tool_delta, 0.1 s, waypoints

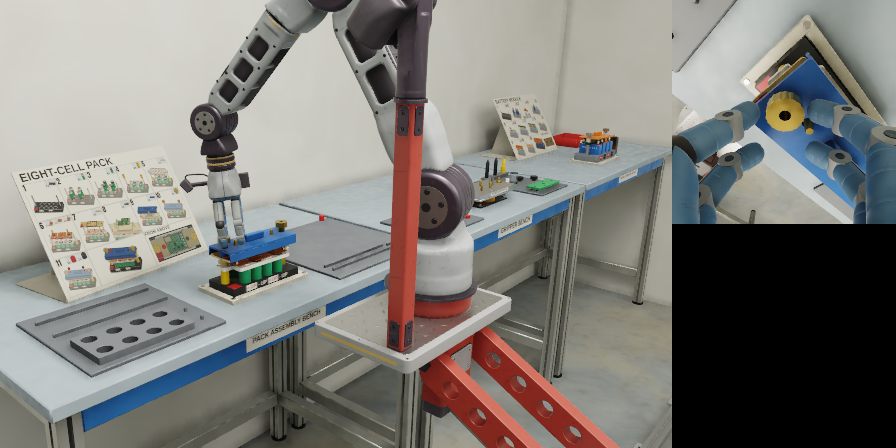R -218 435 1346, 11 99 1, -14 1 99, 34, tips 18 -25 147, 18 25 146, -18 25 146, -18 -24 146. Base. Camera 1430, 0 29 96, 100 -1 0

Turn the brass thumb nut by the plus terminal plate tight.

R506515499488500395501t500500500i500500500m500500500r500500499 B500500500
